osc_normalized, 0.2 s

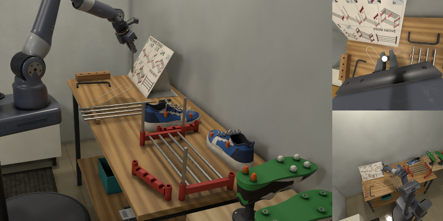R 644 103 279, 53 8 -84, 15 -99 0, 12. Base. Camera -375 -1544 765, 56 73 -39, 81 -59 5

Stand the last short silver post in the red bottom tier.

[-0.001, 0.003, 0.000, 0.000, 0.000, 0.000, 0.99, -0.081, -0.309, 0.000]
